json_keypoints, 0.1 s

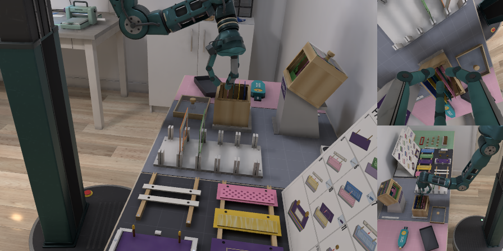R 484 -96 157, -2 0 -100, -32 95 1, 27, tips 0 -22 152, 18 11 153, -19 11 153. Base. Camera 331 -1049 535, 4 87 -49, 100 -3 3
{"arm": {"points": [486.2, -96.1, 277.2, 491.7, -118.0, 157.0, 476.6, -73.6, 157.4], "thumb": [0.0, -21.6, 152.2], "index": [18.4, 10.6, 152.6], "middle": [-19.4, 11.2, 152.7]}, "base": [0.0, 0.0, 0.000]}

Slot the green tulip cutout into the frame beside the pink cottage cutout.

{"arm": {"points": [466.4, -140.7, 276.0, 472.3, -163.0, 155.9, 457.3, -118.8, 156.0], "thumb": [0.0, -21.9, 152.3], "index": [18.8, 10.3, 152.6], "middle": [-18.4, 10.9, 152.4]}, "base": [-0.1, 0.0, 0.000]}
